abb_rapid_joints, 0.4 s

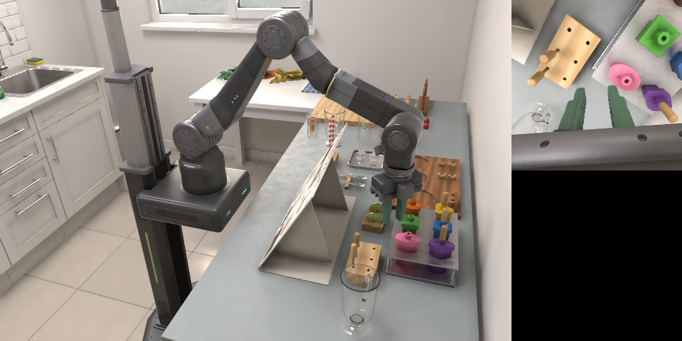R joints 7 50 63 0 67 42, 660 -142 1021, 0 0 -100, 76 65 0, 27. Torso joints 532. Base. Camera 705 -1079 1685, -34 80 -50, 93 36 -6
MoveAbsJ [7.3,49.7,62.5,0.1,67.4,42.4], vmax, fine, tool0;
g_MoveTo 26.6;
Set_torso [532.1];
Set_base [0.0,0.0,0.0];

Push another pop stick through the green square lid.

MoveAbsJ [9.7,43.9,77.1,0.1,59.0,40.1], vmax, fine, tool0;
Set_base [0.0,-0.1,0.0];
